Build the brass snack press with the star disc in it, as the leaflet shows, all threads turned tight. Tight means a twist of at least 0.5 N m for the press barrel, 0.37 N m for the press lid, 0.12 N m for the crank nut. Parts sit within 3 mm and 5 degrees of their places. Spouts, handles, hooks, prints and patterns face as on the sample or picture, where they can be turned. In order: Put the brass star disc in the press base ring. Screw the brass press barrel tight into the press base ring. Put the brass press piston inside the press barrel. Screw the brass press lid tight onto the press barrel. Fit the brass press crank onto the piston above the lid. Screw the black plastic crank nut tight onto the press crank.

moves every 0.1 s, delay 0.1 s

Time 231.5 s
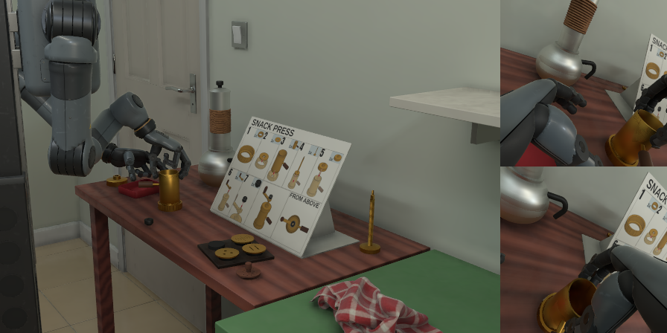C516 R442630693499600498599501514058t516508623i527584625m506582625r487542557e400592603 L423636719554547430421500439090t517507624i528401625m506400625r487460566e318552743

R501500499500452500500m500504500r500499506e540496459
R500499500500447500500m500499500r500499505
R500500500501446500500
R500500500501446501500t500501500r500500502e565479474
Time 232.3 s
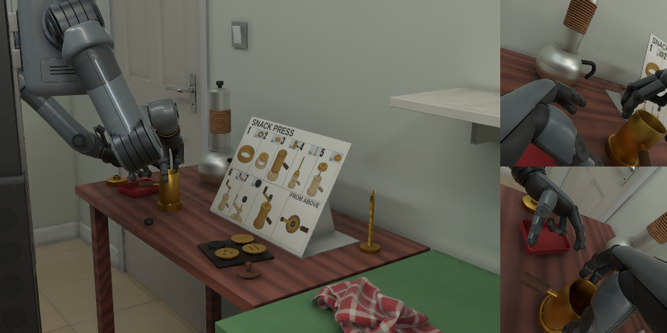C516 R443630693501600498489502599069t517504623i527590625m506589625r487540566e451574582 L423636719554547430421500439090t517507624i528401625m506400625r487460566e318552743

R501499500500447501500e554456531
R500499500500447501500
R499499501500446501500e525476546
R500499501499446501500
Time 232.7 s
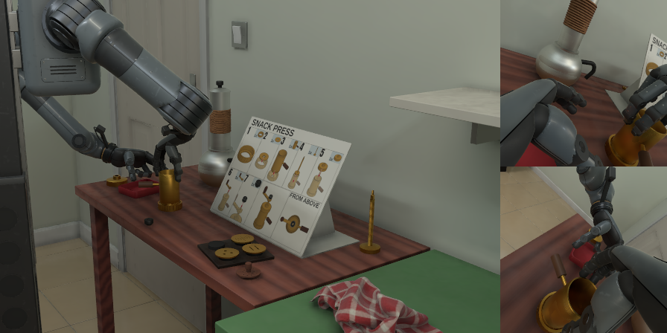C516 R444629693502600499422502563069t517504623i527590625m506589625r487540566e469559598 L424636719554547430421500439090t517507624i528401625m506400625r487460566e318552743

R499499501499446501500
R499499500499446501500
R499499500499446501500
R500499500499446500500
